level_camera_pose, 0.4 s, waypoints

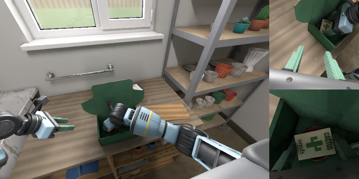R -143 585 385, -35 88 31, 67 0 74, 79. L -296 426 278, 38 78 50, 79 0 -61, 46. Base. Camera 626, 0 63 78, 100 0 0
R464646346465588531567500574079 L426606319538578550579500439046 B500500500

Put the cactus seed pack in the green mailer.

R464648346465588531567500574093
